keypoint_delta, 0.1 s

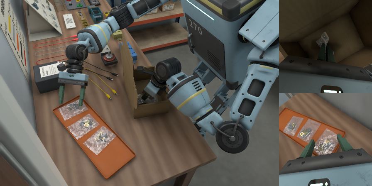R -272 683 584, -10 68 -73, -99 1 15, 74. L 39 693 628, -37 91 17, 47 3 88, 4. Base. Camera 729, 1 73 68, 100 -2 0

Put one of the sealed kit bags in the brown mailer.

R500500500 L497507500505502504501502496 B500500500
